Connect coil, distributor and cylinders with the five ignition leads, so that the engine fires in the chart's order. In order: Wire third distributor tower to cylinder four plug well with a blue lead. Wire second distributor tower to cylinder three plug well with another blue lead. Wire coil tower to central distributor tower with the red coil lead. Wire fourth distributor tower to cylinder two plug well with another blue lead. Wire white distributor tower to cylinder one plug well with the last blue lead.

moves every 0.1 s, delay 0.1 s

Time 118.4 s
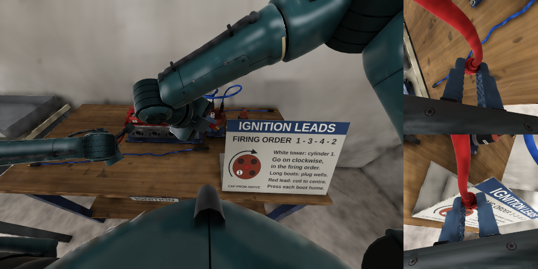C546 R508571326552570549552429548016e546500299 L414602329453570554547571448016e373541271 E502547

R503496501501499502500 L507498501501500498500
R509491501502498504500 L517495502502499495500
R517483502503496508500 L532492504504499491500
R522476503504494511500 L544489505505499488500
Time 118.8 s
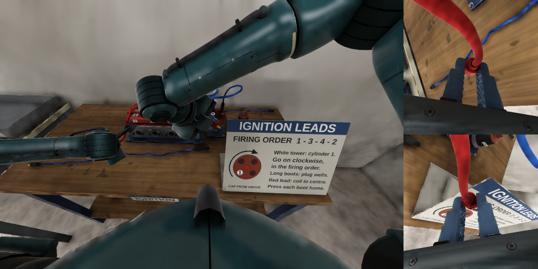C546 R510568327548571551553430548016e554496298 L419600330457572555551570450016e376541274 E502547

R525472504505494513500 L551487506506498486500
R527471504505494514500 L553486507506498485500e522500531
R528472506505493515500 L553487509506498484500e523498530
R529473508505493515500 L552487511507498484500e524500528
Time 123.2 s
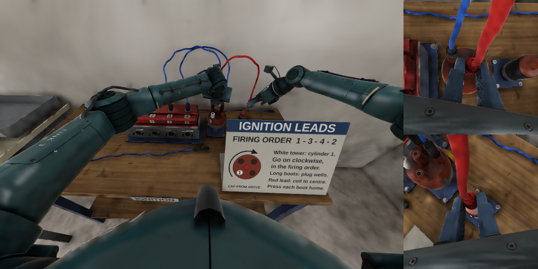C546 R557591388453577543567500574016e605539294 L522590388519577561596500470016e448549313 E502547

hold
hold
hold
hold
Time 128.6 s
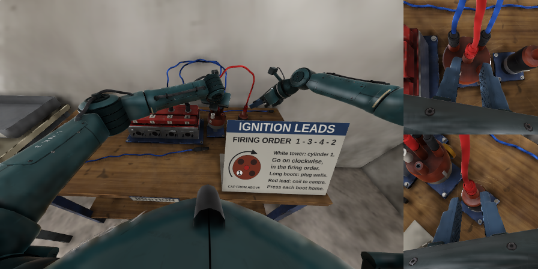C546 R562588383453577544567499574025e612536287 L519590380519576562596500471025e439549313 E502547

R522458479 L488476461
R523460476e519483475 L486475460e476487499
R524464473500503501500 L484473461
R524470471500510501500 L482472463
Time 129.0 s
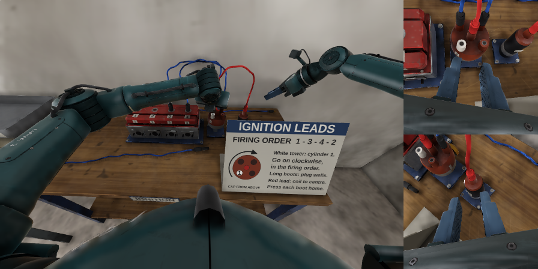C546 R572570374453576544568499574025e621528276 L514579363519576562596500470025e428544313 E502547

R524477468501515501500 L482469466499499500500
R524484464501517501500 L481468470499498500500
R524488463501518502500 L480469472
R525490462502518502500 L479468473499498501500
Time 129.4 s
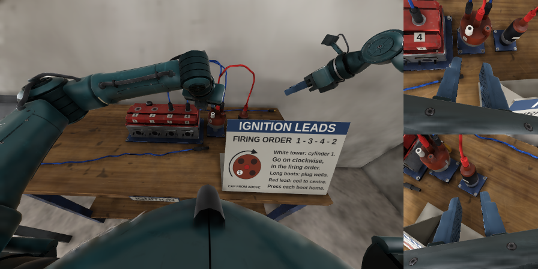C546 R582560359463575555582499557025e630528257 L505565350519576562596500472025e420538311 E502547

R524490462502518501500 L479468473e485478494
R525490461502518501500 L480467472499499500500e484478493
R524490462502518501500 L480467473500498500500
R524490463502517501500 L480469474
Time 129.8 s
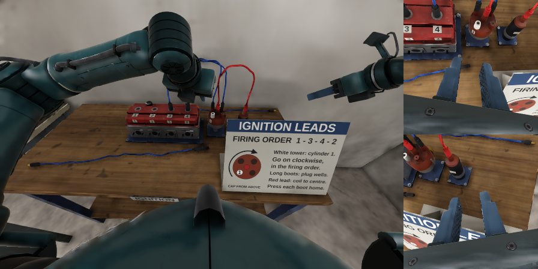C546 R593556343478572566595500533025e635535238 L496552338517576562596500473025e414529308 E502547

R520491470501514501500 L484474479499499500500e488477491
R514495479500510500500 L489482485e489477491
R507497489500506500500 L493490492e495486494
R503499496 L497496497e498496498
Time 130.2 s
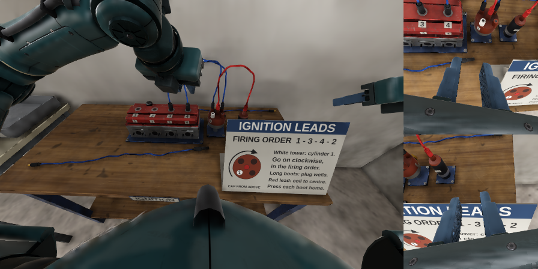C546 R600553331490571570599500514025e635539228 L490542330517576562597500475025e410522305 E502547

Le501500500
hold
hold
hold
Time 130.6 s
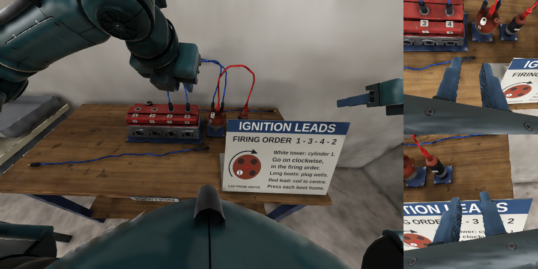C546 R601553331490571570599500513025e635539228 L490541329516577562597500475025e410522305 E502547

hold
B500504495
B499510485
R499500500 B498518475
B498525466
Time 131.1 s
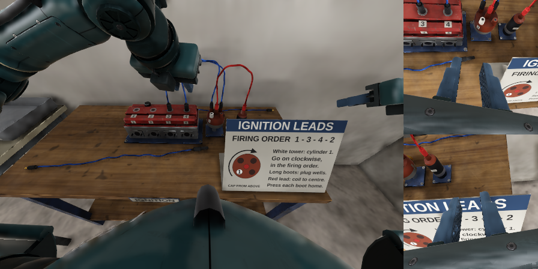C546 R601553331490571570599500513025e635539228 L490542329516577562597500475025e409522305 E502547

L499500500 B498530461
B498533457
B498533456
B498531458
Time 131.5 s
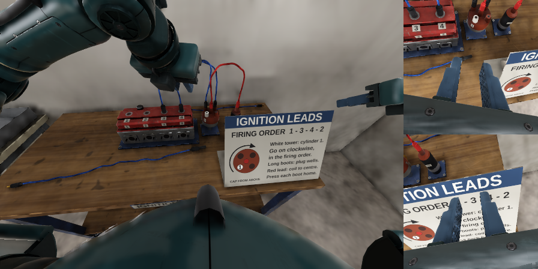C546 R601553331490571570599500513025e635539228 L490542330516577562597500475025e410522305 E502547

B498528463
B498522470
B499515479
B499507490
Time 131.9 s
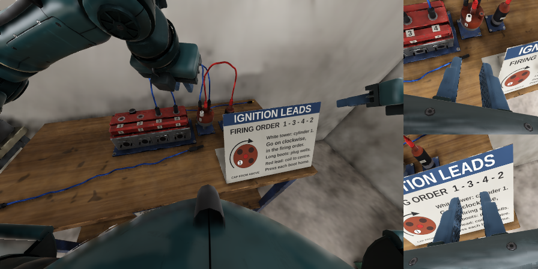C546 R601553331490571570599500513025e636539228 L490542330517577562597500475025e410522305 E502547

B499504494
B497508488
B494517477
B491525466
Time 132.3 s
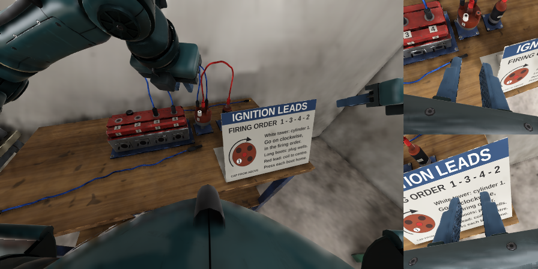C546 R601554331490571570599500513025e635539228 L490542330516577562597500475025e409522304 E502547

B490530459
B489532455
B489533454
B490531456
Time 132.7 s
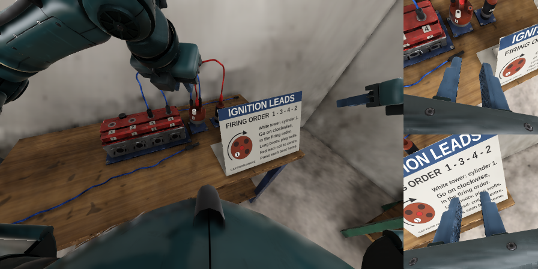C546 R601553331490571570599500513025e635539228 L490542330516577562597500475025e409522305 E502547

B491527462
B493521470
B495514480
B498506491
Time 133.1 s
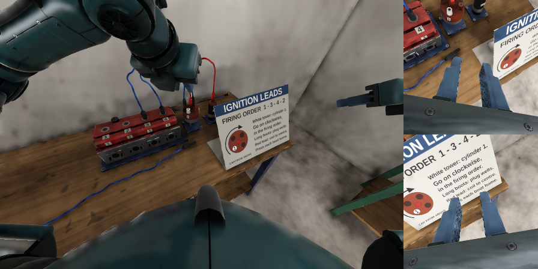C546 R601553331490571570599500513025e635539228 L490542330516577562597500475025e410522305 E502547

B497505492
B492510482
B486520468
B482527458
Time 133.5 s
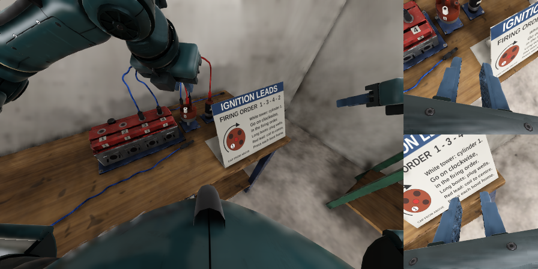C546 R601554331490571570599500513025e635539228 L490542330516577562597500475025e409522304 E502547

B479531452
B479532450
B480531451
B483527458
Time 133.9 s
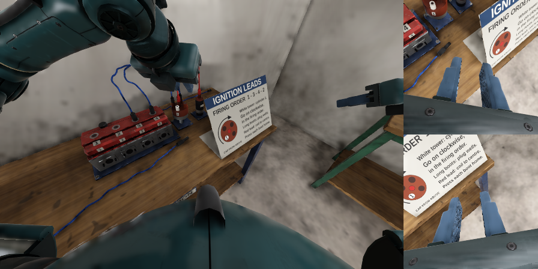C546 R601553331490571570599500513025e635539228 L490542330516577562597500475025e410522305 E502547

B487520468
B492511481
B496505490
B492507486
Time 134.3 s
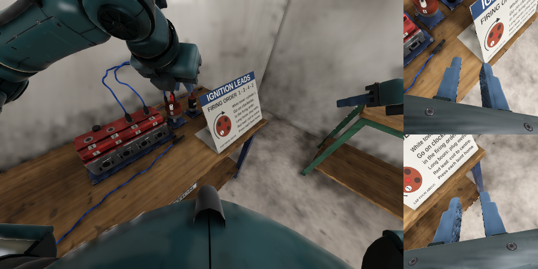C546 R601553331490571570599500513025e635539228 L490542330516577562597500475025e410522305 E502547

B483515470
B473524453
B467530442
B465531440
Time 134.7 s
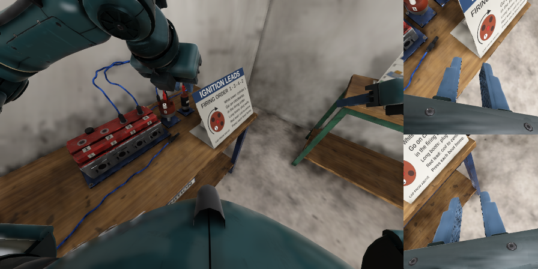C546 R601553331490571570599500513025e635539228 L490542330516577562597500475025e409522305 E502547

B469528445
B476521457
B486512475
hold
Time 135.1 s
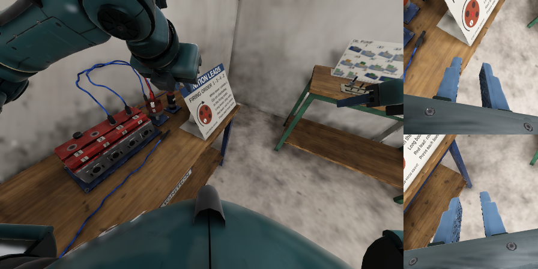C546 R601553331490570570599500513025e635540228 L490541330516576562597500475025e410522305 E502547

hold
hold
hold
hold
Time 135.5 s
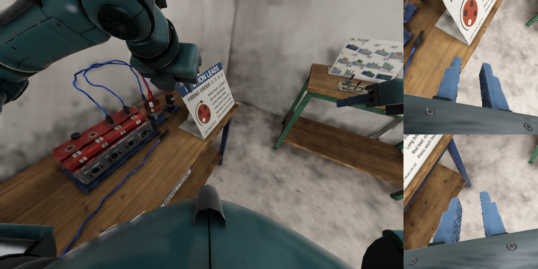C546 R601553331490571570599500513025e635539228 L490542330516577562597500475025e410522305 E502547

hold
hold
hold
R500502500 L500502500
R500507500e500507500 L500507500e500507500
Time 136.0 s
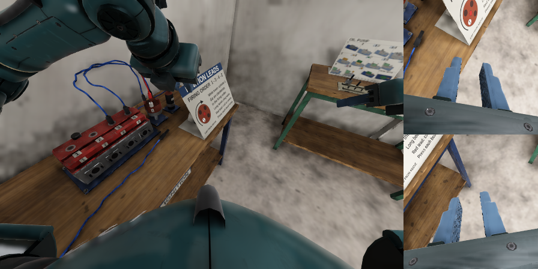C546 R601553331490571570599500513025e635539228 L490542330516577562597500475025e410522305 E502547

R500514500e500515500 L500514500e500514500
R500519500e500520500 L500519500e500519500
R500523500e500520499 L500523500e500522500
R500526500e500522498 L500526500e499524500
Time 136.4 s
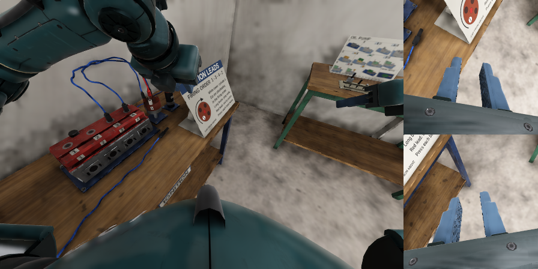C546 R601554331490571570599500513025e635541228 L490542330516577562597500475025e409524305 E502547

R500526500e500523499 L500525500e500524500
R500523500e500523500 L500524500e500524500
R500522500e500523500 L500522500e500523500
R500523500e500523500 L500523500e500523500
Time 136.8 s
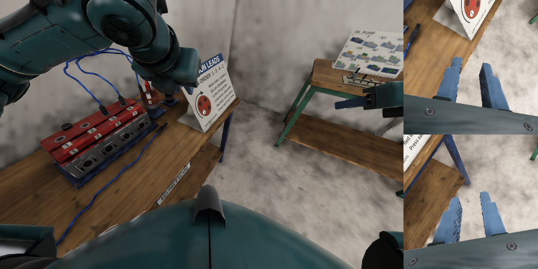C546 R601555331490571570599500513025e635541227 L490543330516577562597500475025e409524305 E502547

R500523500e500523500 L500522500e500523500
R500522500e500523500 L500523500e500523500
R500522500e500523500 L500523500e500523500
R500522500e500523500 L500523500e500523500
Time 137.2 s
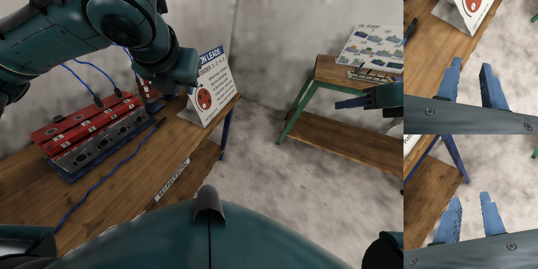C546 R601555331490571570599500513025e635541227 L490543330516577562597500475025e409524305 E502547

R500523500e500523500 L500523500e500523500
R500523500e500523500 L500522500e500522500
R500522500e500523501 L500521500e500522500
R500522500e500523501 L500522500e500522500
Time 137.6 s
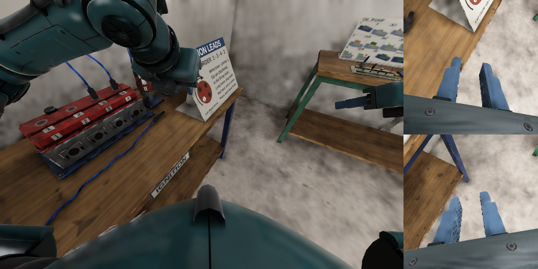C546 R601555331490571570599500513025e635541227 L490543330516577562597500475025e409524305 E502547

R500522500e500522500 L500522500e500522500
R500519500e500521501 L500520500e500521500
R500515500e500520502 L500515500e501518500
R500509500e500513502 L500508500e501511500
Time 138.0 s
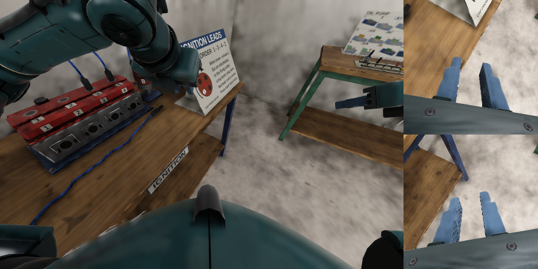C546 R601554331490571570599500513025e635541228 L490543330516577562597500475025e410523305 E502547

L500503500
hold
hold
hold
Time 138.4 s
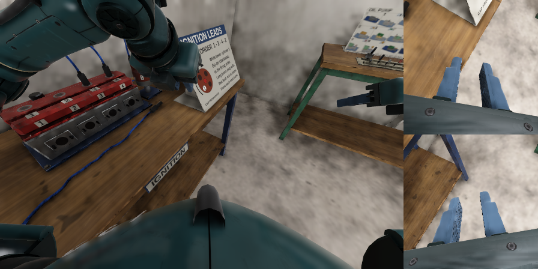C546 R601553331490571570599500513025e635540228 L490541330516577562597500475025e410522305 E502547

hold
L493498499500500500530
L483496498500499500500
L469491496500498500500
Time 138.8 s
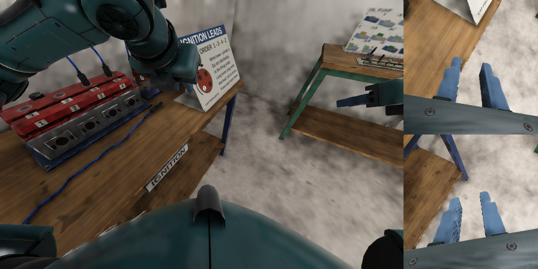C546 R601553331490571570599500513025e635540228 L488541329516577562597500475031e407522303 E502547

L457488495501497500500
L450486494501497500500
L448485494500497500500
L447485494500496500500
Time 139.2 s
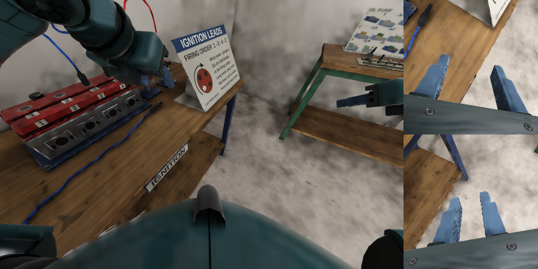C546 R601553331490571570599500513025e635540228 L469536327514576564598500479055e391524292 E502547

L446485494500496500500
L446486495500496500500
L447487498501497500500
L446488500501497500500
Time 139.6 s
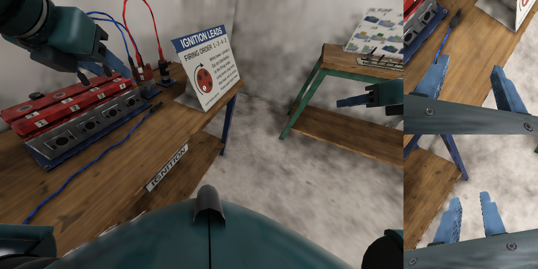C546 R601553331490571570599500514025e635540228 L446529325511575565599500484055e376528274 E502547

L446489502500496500500
L446490505500496500500
L446492507501497500500
L445493509501496500500
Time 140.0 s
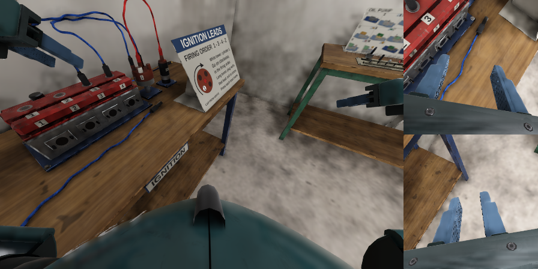C546 R601553331490571570599500513025e635540228 L423525327508575566599500488055e369532258 E502547

L446493510501496500500
L446494513501496501500
L446495514501497501500
L447497516501497500500
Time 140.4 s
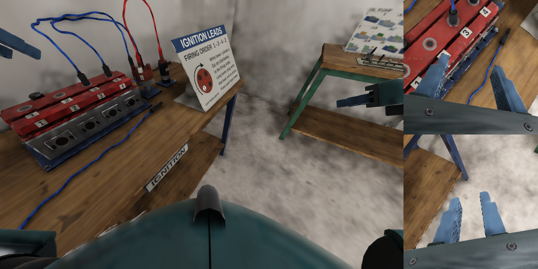C546 R601553331490571570599500513025e635540228 L400522332504574567600500493055e367534249 E502547

L448497517501496500500
L447497517501496500500
L447497518501497500500
L448501518501497501500
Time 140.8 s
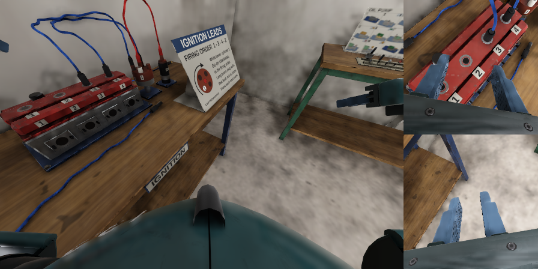C546 R601553331490571570599500513025e635540228 L377520339502573568600500498055e367534250 E502547

L449506518501496501500
L450513517501496500500e502499504
L453521517501496500500e501499503
L458530515501496501500
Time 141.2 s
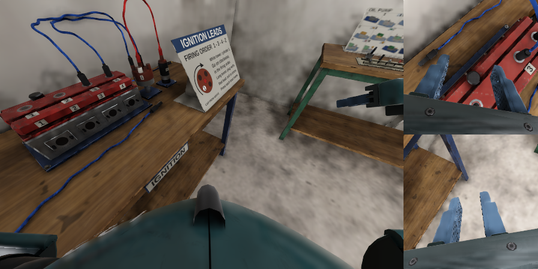C546 R601554331490571570599500513025e635540228 L355524346499572569600500502055e367534253 E502547

L465539513501497501500
L472545511
L478549508501498500500
L484552506
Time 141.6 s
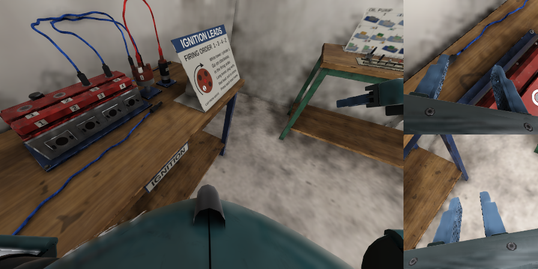C546 R601553331490571570599500513025e635540228 L341541352496572570600500506055e367536249 E502547

L487553505500498500500
L488553505500498500500
L487553505501498500500
L488551504
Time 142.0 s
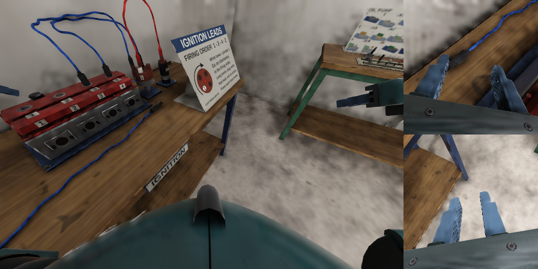C546 R601553331490571570599500513025e635540228 L335564354494571570600500509055e366538247 E502547

L489547504500499500500
L492536503500499500500
L495523502
L497510501500499501500
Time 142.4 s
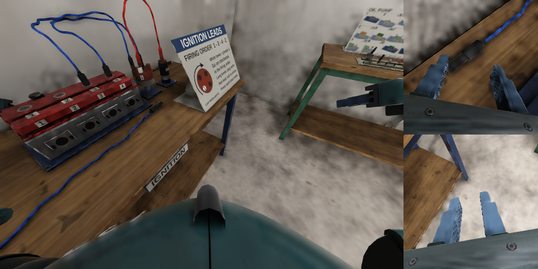C546 R601553331490571570599500513025e635540228 L331580355493571570599499510055e366540248 E502547

hold
L500501500500500500500
hold
hold
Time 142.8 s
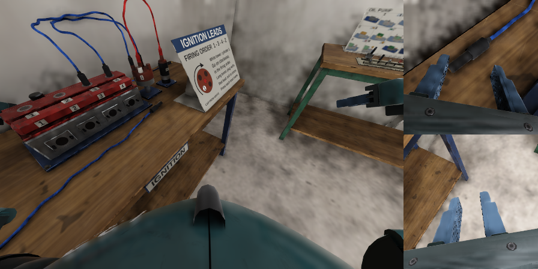C546 R601553331490571570599500513025e635540228 L330583356492571570599500511055e366540249 E502547

L501501504500500500512
L501503509
L500505517
L500508522
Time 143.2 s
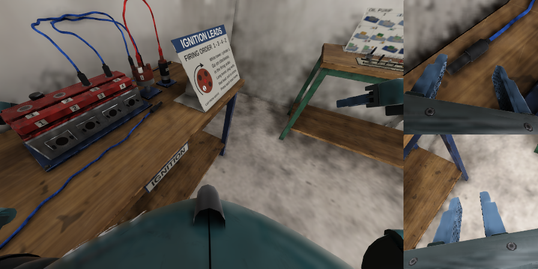C546 R601553331490571570599500513025e635540228 L330584358492571570599500511067e367542253 E502547

L500511522e507506525
L499513518
L499513512
L500515507
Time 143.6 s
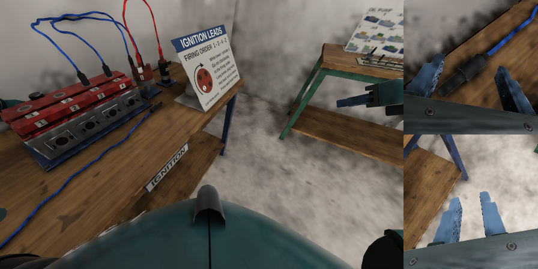C546 R601553331490571570599500513025e635540228 L330589367493571570599500511067e370545262 E502547

L500511504
L499507502
hold
L500501500
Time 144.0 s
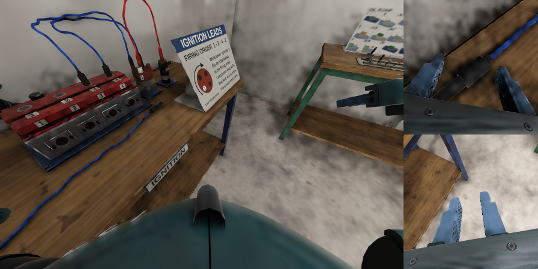C546 R601553331490571570599500513025e635540228 L330593368493571570599500511067e371546264 E502547

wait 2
L500500500
L500499500499500500460
L500499500499500500460
L500500500500500500460
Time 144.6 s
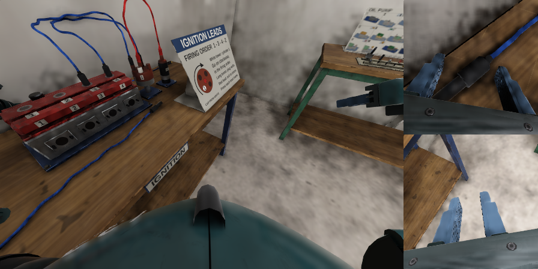C546 R601553331490571570599500513025e635540228 L330593368493571570599500511058e371546265 E502547

L500500500500500500460
L500500500500500500460
L500500500500500500490
L500499500500500500490
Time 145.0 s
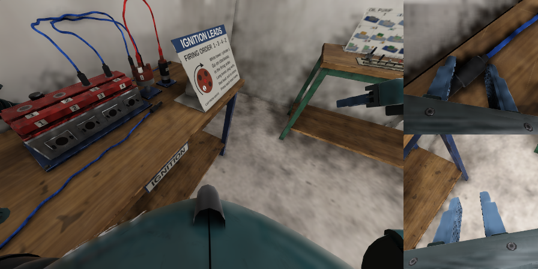C546 R601553331490571570599500513025e635540228 L330593368493571570599500511036e371546265 E502547

L499494499500500500490
L498486498500500500490
L498475496500500500490
L497465493501500500490
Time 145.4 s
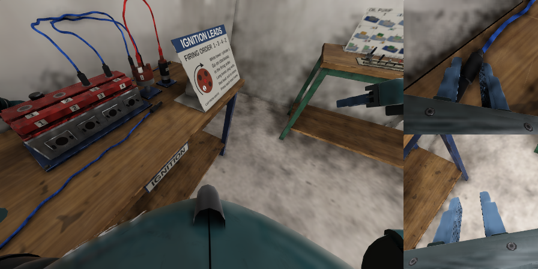C546 R601553331490571570599500513025e635540228 L330587367493571570599500511020e371544263 E502547

L496463484501502500490
L495466475502504500491
L495473467503507500492
L496479462504509500492
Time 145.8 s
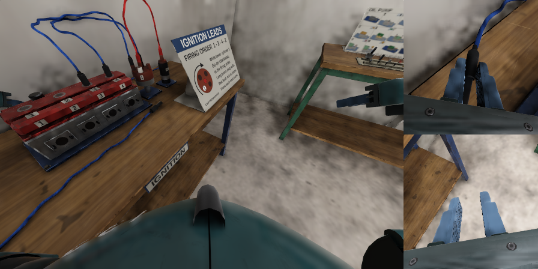C546 R601553331490571570599500513025e635540228 L328573358496569572600500505015e367540253 E502547

L496483461504509500493
L496485463504509500493
L497489471503507499500
L498494482502504499500
